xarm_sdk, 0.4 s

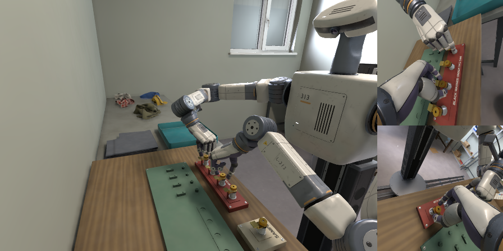R 429 -203 65, 0 0 -100, -61 79 0, 16, tips 15 26 125, 15 69 125, 6 44 74, -10 40 66, -21 39 59. L 430 -62 65, 0 0 -100, -61 79 0, 16, tips 15 -25 124, 15 -68 125, 6 -44 74, -10 -40 66, -22 -39 60. Base. Camera 740 439 457, -32 -88 -35, -94 34 0
right.set_servo_cartesian([429.4, -203.3, 64.8, -180.0, 0.0, -142.3])
right.set_gripper_position(137)
right.move_thumb(15.3, 25.5, 124.5)
right.move_index(15.0, 68.6, 125.3)
right.move_middle(6.3, 43.5, 74.1)
right.move_ring(-9.6, 39.9, 66.1)
right.move_little(-21.0, 39.0, 59.5)
left.set_servo_cartesian([430.2, -61.8, 65.4, 179.9, 0.3, -142.4])
left.set_gripper_position(139)
left.move_thumb(15.0, -25.3, 124.5)
left.move_index(15.4, -68.1, 125.1)
left.move_middle(6.4, -43.8, 74.0)
left.move_ring(-9.8, -40.4, 65.9)
left.move_little(-21.6, -39.4, 59.5)
base.move(0.0, 0.0, 0.0)

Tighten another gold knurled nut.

right.set_servo_cartesian([429.4, -202.4, 64.6, -179.9, 0.0, -142.9])
right.set_gripper_position(73)
right.move_thumb(15.3, 30.5, 124.5)
right.move_index(15.0, 63.6, 125.3)
right.move_middle(6.4, 43.7, 73.8)
right.move_ring(-9.7, 39.8, 66.1)
right.move_little(-20.7, 39.0, 59.5)
left.set_servo_cartesian([429.9, -62.8, 65.5, 180.0, 0.3, -142.9])
left.set_gripper_position(69)
left.move_thumb(15.0, -31.3, 124.5)
left.move_index(15.4, -64.1, 125.1)
left.move_middle(6.4, -43.5, 73.9)
left.move_little(-21.4, -39.4, 59.6)
